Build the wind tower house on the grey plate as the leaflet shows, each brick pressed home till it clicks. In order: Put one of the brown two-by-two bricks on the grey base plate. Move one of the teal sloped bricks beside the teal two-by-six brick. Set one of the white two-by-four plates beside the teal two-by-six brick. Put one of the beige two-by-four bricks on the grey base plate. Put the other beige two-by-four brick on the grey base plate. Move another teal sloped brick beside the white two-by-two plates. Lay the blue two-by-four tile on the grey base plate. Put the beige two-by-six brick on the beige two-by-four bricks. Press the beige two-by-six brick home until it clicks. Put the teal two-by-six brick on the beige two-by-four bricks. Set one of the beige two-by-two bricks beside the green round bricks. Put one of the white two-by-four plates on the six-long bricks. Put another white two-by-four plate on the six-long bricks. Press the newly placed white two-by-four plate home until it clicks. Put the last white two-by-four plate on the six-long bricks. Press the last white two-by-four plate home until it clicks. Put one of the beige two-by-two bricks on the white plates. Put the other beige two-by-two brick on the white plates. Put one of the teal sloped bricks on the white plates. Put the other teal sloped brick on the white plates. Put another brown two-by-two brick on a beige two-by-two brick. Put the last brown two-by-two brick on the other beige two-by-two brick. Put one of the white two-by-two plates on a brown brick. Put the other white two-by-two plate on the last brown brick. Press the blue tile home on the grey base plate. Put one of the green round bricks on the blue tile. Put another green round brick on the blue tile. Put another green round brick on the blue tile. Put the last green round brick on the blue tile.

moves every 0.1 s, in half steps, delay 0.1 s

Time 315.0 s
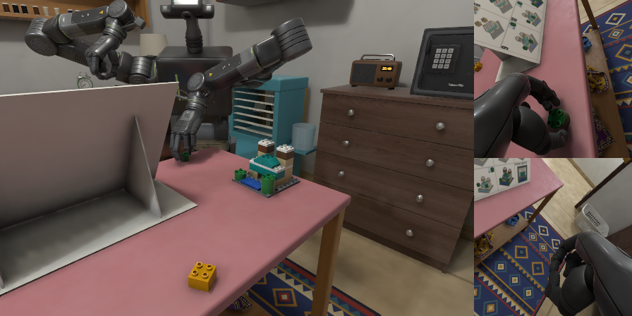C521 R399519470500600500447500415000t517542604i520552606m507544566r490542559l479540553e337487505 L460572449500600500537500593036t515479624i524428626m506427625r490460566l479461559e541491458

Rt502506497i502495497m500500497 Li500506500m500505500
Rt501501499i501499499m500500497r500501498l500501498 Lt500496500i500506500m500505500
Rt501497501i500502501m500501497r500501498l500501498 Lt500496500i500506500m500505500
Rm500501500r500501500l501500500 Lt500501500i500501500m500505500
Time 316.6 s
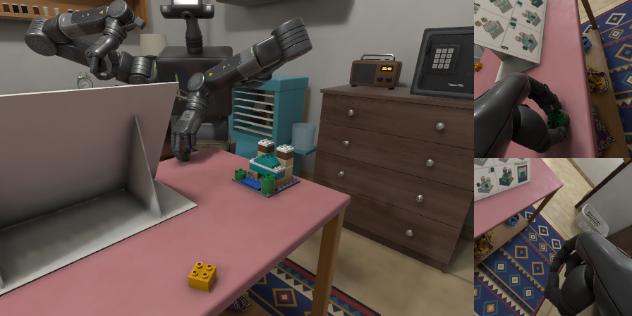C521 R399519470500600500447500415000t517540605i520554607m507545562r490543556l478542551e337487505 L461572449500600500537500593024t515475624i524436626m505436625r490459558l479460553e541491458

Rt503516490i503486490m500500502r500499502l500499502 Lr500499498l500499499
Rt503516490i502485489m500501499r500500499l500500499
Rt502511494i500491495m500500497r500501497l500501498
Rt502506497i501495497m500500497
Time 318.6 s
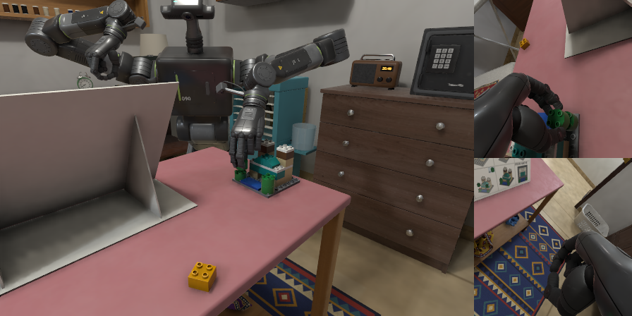C521 R400519470500600500447500415000t518540604i520554607m507544565r490542558l479541552e337487505 L505563412500600501530499595023t513474624i525437626m506436625r490457556l478459551e576495479

Rt502516490i502485490m500500498r499501499l500501499
Rt502511494i501490494r500501497l500501498 Lt505473491
Rt502506497i502494497m500500497
Rt501501499i501499499m500500497r500501498l500501498
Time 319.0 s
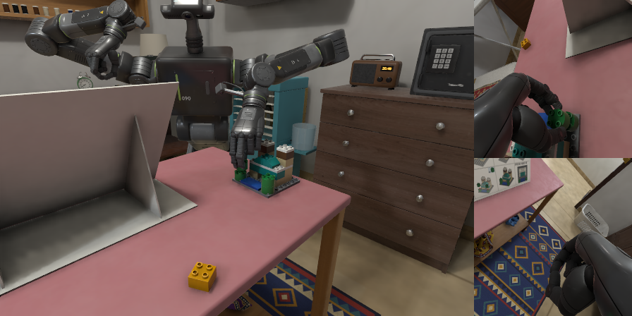C521 R399519470500600500447500415000t517542604i519552606m507544564r490542557l478542552e337487505 L505563412500600500530500596023t515475624i524436626m506436625r490457556l478458550e576495479

Rt500498501i499502501r500501498l500501498 L498500502
Rt500498501i498503501m500501500r499500500l501500500
Ri499502501m500500503r500499502l501499502
Rt501504498i501496498m500500505r500499504l501498504
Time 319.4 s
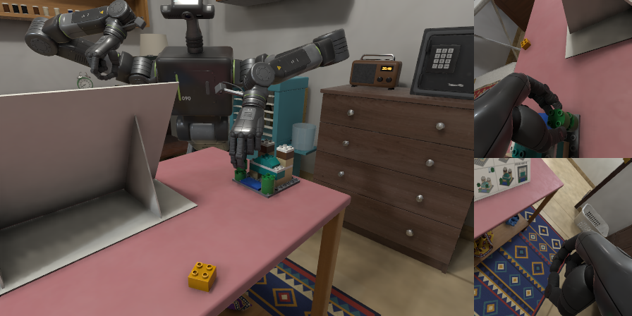C521 R400519470500600500447500415000t517540605i520554607m507545562r490543556l478542551e337487505 L505563412500600500530500596023t515474624i524436626m506436625r490457556l478458550e576495479

Rt502512493i502489493
Rt503517488i503484488m500500501r500500501l500500501
Rt502512492i503488492m500500497r500501497l500501498 L500502502500500502500
Rt502508495i502492495r500501497 L498508502500498504500
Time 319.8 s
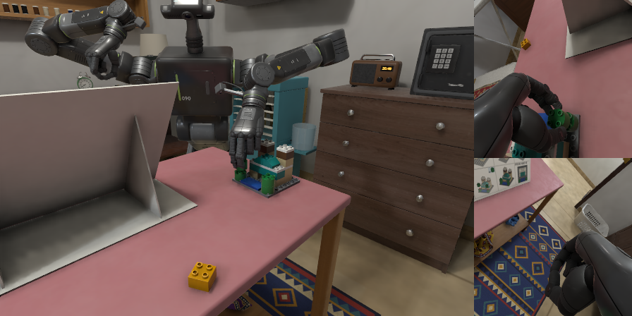C521 R400519470500600500447500415000t517542604i519552606m507544566r490542559l479541554e337487505 L505563412500600500530500596023t515474624i524436626m506436625r490457556l478458550e576495479

Rt501503498i502497498m500500497l500501498 L498514502500496506500
Rt500498501i500502501m500500497r499501498l500501498 L498516502
Rt500497501m500501499l500500499 L500514502
Ri499502501m500500502r500499501l501499501
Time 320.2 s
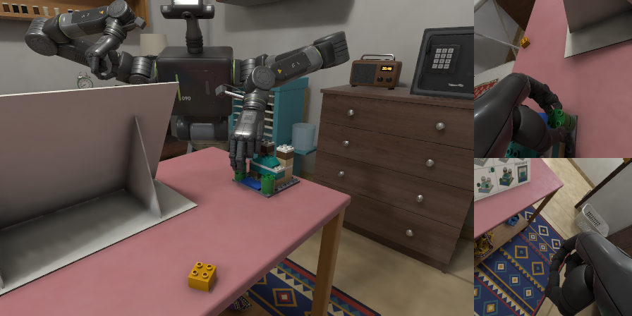C521 R400519470500600500447500415000t517541604i520553607m507544562r490543556l478542551e337487505 L504565412497600500528501596023t515475624i524436626m506436625r490457556l478458550e576497479

Rt501503498i501497498m500500505r500498503l501499503 L500508502t504470490i497518494m500513495
Rt502512493i503489493r500499503l501499503 Lt504467487i497520492m500515493
Rt503517489i503484489m500500501r500500501l500500501 Lt505464485i496521491m499516492
Rt502513492i503488492m500500497r500501498l500501498 Lt505463485
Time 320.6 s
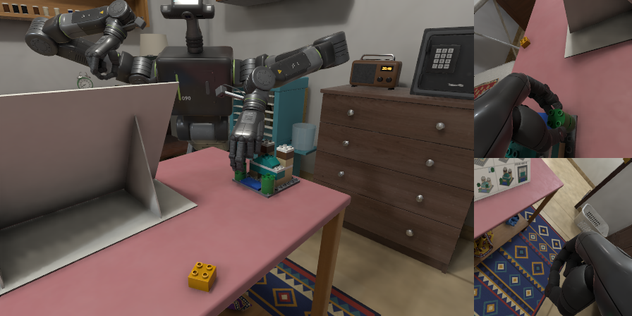C521 R400519470500600500447500415000t518542603i519552606m507544566r490542558l479541553e337487505 L505565412497600500528501596023t515475624i525437626m506436625r490457556l478458550e576497479

Rt501508495i502492495 L500512502m499516493
Rt501504498i502497498m500500497r500501498 L502518502
Rt500499501i500501501m500501497r500501498l500501498 L502524502
Rt500497501i500502501m500501499l500500499 L502528502502500500500
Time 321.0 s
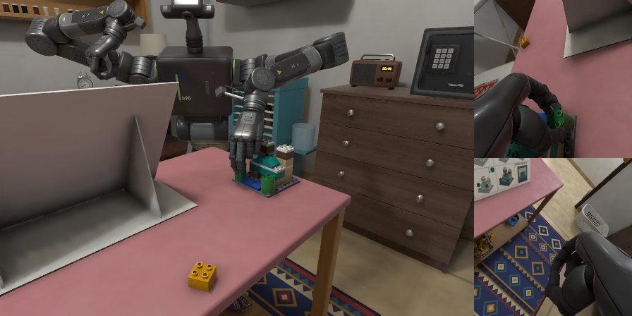C521 R399519470500600500447500415000t518542604i520552606m507545563r490543556l478542551e337487505 L504566412497600500528501596023t514475624i522437626m505437625r490457556l478458550e576497479

Ri499502501m500500502r500499501l501499501 L502526502
Rt500499500i500501500m500499505r500499503l501498503
Rt501509495i502492495r500499504l501499504
Rt502516490i503485490r500500502l500500502 Lt505463485i498520493m500516493
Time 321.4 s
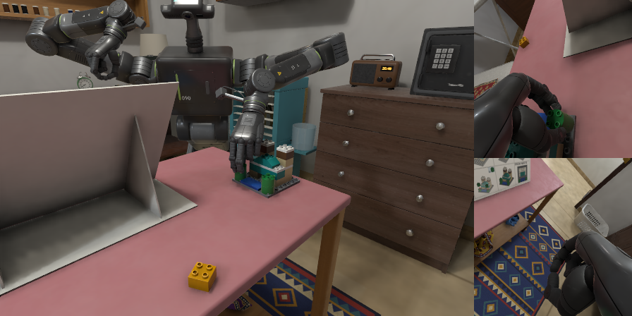C521 R399519471500600500447500415000t517539604i520554607m507544565r490542558l479541552e337487505 L504566412497600500528501596023t514475624i522437625m505437624r490457556l478458550e576498478

Rt503516490i502485490m500500499r500500499l500501499
Rt502511494i499491495m500500497r500501497 L502520504
Rt502506497i501495497l500501498 L502510504
Rt502501499i501499499m500500497r500501498l500501498 L502502504t503475492i499513496m500511496
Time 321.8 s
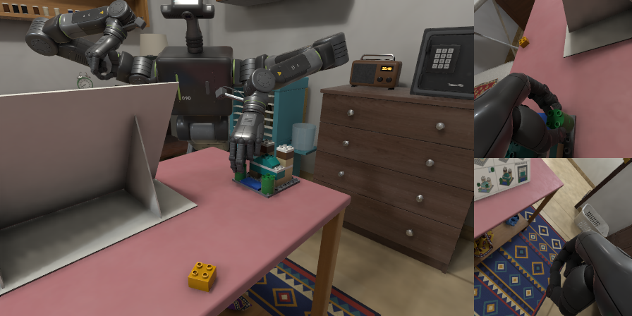C521 R399519471500600500447500415000t516542604i519551606m507544565r490542557l478541552e337487505 L504566412497600500528501596023t514475624i523437626m505437624r490457556l478458550e576498478

Rt502497501i500503501m500501497r500501498 L502500504t500494499i500503499m500503499
Rt501497501m500501500r499500500l501500500 Lt500501500i499500500m500499500
Rm500500503r500499502l501499502 Lt500501500i499499500
Rt501505498i501496498m499499505r500498504l501498503 Lt500502500i499499500m500499500
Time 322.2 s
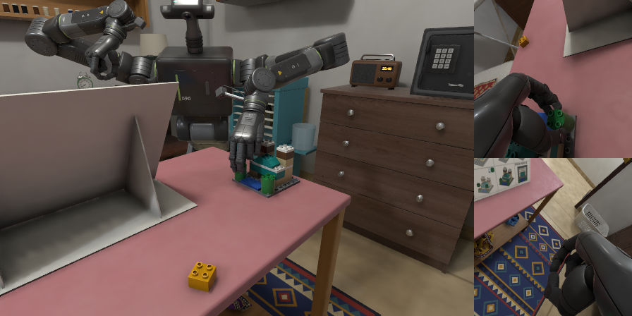C521 R399519470500600500447500415000t517540605i520554607m507545562r490543556l478542551e337487505 L504566412497600501528500596027t514477625i523436626m505435625r490457556l478458550e576498479

Rt502513493i502488493 Lt500502500i500498500m500498500
Rt503518489i503484489m500500501r500500501 Lt500505499i500492499m500493499r500501502l500501501
Rt502513492i502488492m500500497r500501497l500501498 Lt500506500i500487499m501489500r500500504l501502505
Rt502508495i503492495r500501497 Lt501503500i500491500m501492501r500501504l500502503
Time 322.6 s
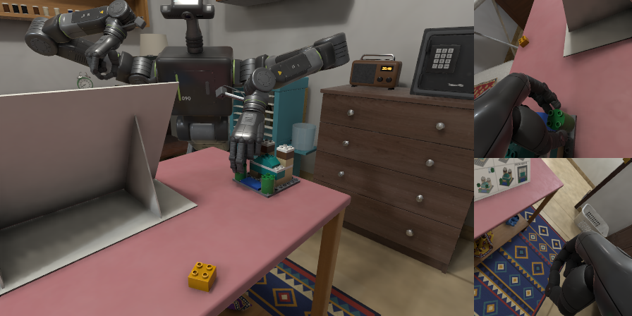C521 R399519470500600500447500415000t517542604i519552606m506544566r490542559l479540553e337487505 L505566412497600501528500596035t514481624i523430625m505431624r490458557l478458551e576498479

Rt501503498i502496498m500500497 Lr500503504l501502505
Rt501498500i501501500m500501497r500501498l500501498 L500498500r500502504l500500503
Rt500497501i500502501m500501499l500501499 L500484500t500499500r500502504l500500503
Rm500500502r500500501l500500501 L498470502i501501500r500500502l500500502
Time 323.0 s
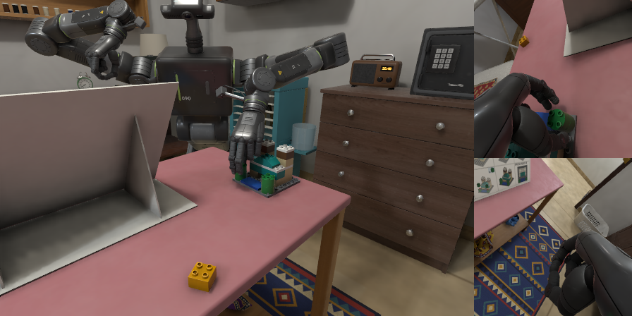C521 R400519470500600500447500415000t518541604i520553607m506545561r490543556l478542550e337487505 L505566412497600501528500596044t515483624i523424626m506424626r490460563l478460557e576497479

Rt500499500m500499505r500499503l501499503 L494460502r500500502e494472506
Rt501508495i502492495m500499505r500499504l501498503 L484454504t500504500i500497500m500496500r500500502l501500501
Rt502516490i503486490m500500502r500499502l501499502 L460440507500500498500t500509500i500491500m500490500r500500502l501500501
Rt503516490i502485489m500501499r499500499l500500499 L438430510t500513500i500487500m500487500
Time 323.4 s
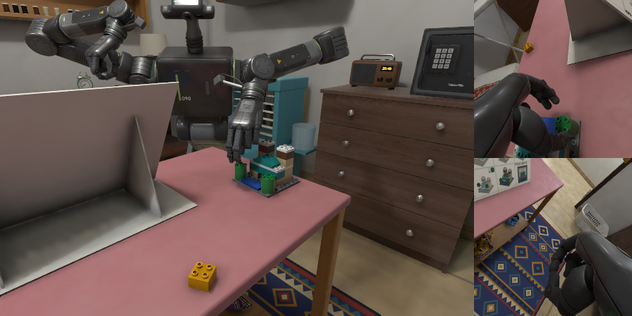C521 R400519470500600500447500415000t518541604i522551606m506544566r490542559l479541553e337487505 L502557413497600500528500596047t515484624i524422626m506422626r490460565l479460558e576493480

Rt502511494i500491495m500500497r499501497l500501498 L424430512500500496500l500500501
Rt502506497i501495497m500500497 L426436512e443448477
Rt502501499i501499499m500500497r500501498l500501498 L440450511
Rt501497501i500503501m500501497r500501498l500501498 L460466509
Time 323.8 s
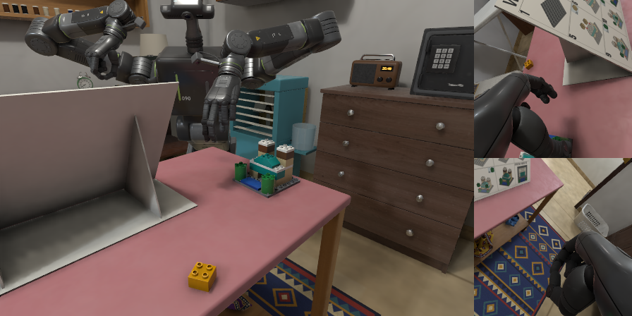C521 R399519470500600500447500415000t516542604i520551606m506544564r490543557l478541552e337487505 L490544414499600500528500596069t515495624i524411626m506411626r490460566l479461559e566484475

Rm500501500r500501500l501500500 L482486504500500500500
Rm500500503r500499502l501499502 L496496502
Rt501505498i501496498m500499505r500498504l501498504
Rt502513493i502488493
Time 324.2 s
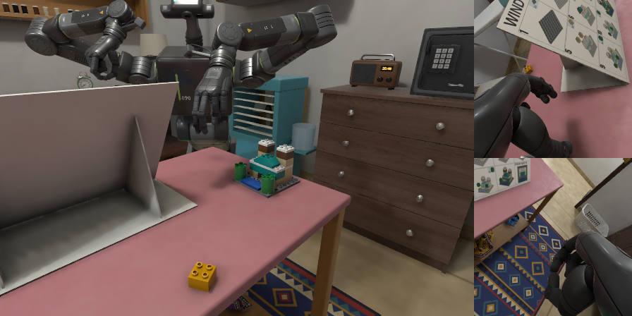C521 R399519470500600500447500415000t517539605i520554607m506545563r490543556l478542551e337487505 L484539415499600500528500596070t515496624i524411626m506411626r490460566l479460559e562481474

Rt503518489i503484489m500500501r500500501l500500501
Rt503513492i503488492m500500497r500501497l500501498
Rt502508495i502492495r500501497
Rt502503498i502496498m500500497l500501498
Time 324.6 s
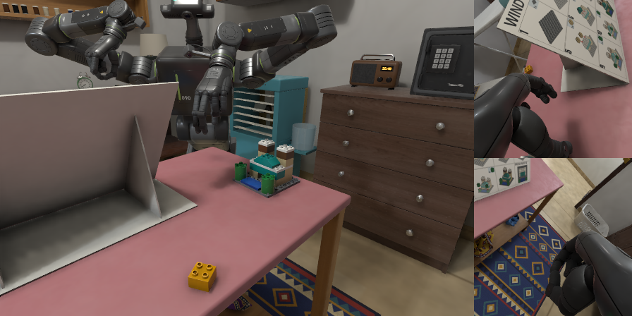C521 R399519470500600500447500415000t516542604i519552606m506544564r490542557l478541552e337486505 L484539415499600500528500596070t515496624i524411626m506411626r490460566l479460559e562481474

Rt501498500i501501500m500501497r500501498l500501498
Rt501497501i501502501m500501499l500501499
Ri499502501m500500502r500500501l501500501
Rt500499500m500499504r500499503l501499503
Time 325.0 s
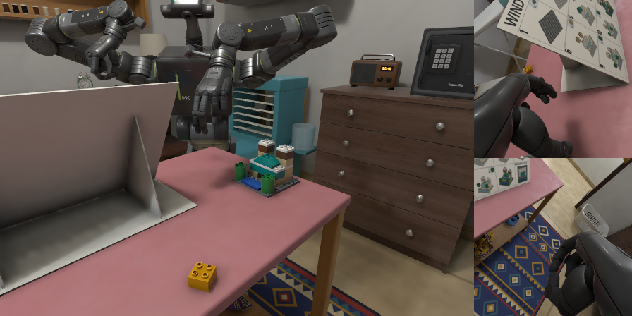C521 R399519470500600500447500415000t517540604i520554607m506545562r490543555l478542550e337487505 L484539415499600500528500596070t515496624i524411626m506411626r490460566l479460559e562481474

Rt501508495i501492495m500499505r500499504
Rt503516490i503486490m500500502r500499502
Rt503517490i502485489m500500499r500500499l500500499
Ri501487491r500501498
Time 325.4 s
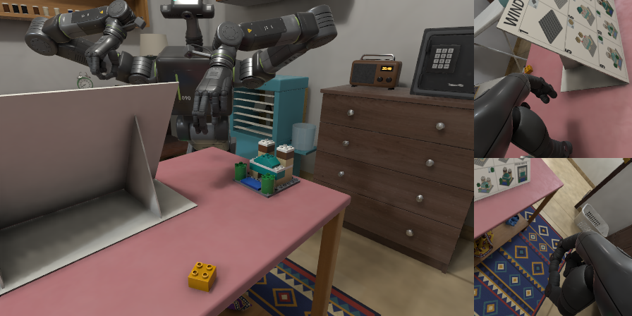C521 R399519470500600500447500415000t517542603i521552605m506544566r490542559l479541553e337487505 L484539415499600500528500596070t515496624i524411626m506411626r490460566l479460559e562481474

Rt504515490m500500498r500501498l500501498
Ri504487490m500501498r500501498
Rt504514489
Ri504488490
